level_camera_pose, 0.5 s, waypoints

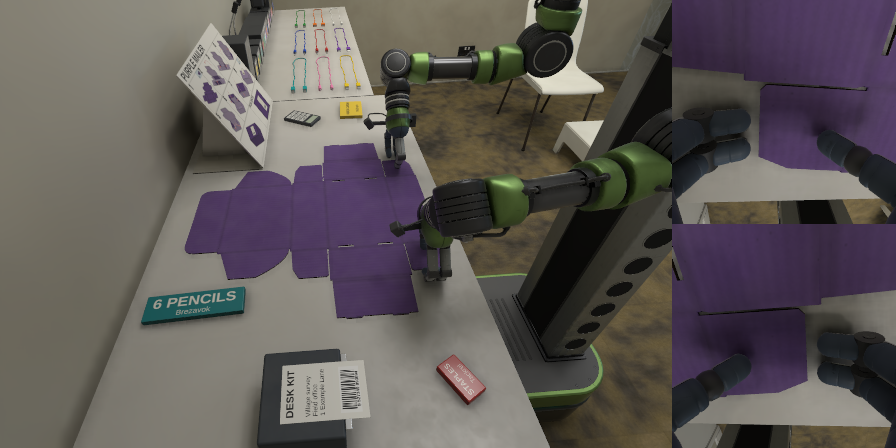R 141 565 846, 1 100 -9, -6 9 99, 45, tips 0 -32 129, 12 31 131, -12 31 131. L 164 565 491, 0 100 9, -6 -9 99, 45, tips 0 32 130, 12 -31 130, -12 -31 130. Base. Camera 571, -2 68 73, 100 3 0
R535641461501600491494509599045t500500500i500500500m500500500 L541641373500600509494491599045t500500500i500500500m500500500 B500500500

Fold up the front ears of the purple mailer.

R536643461501600491494509599047t500499500i500502501m500502501 L541643373500600509494491599046t500499500i500499500m500499500
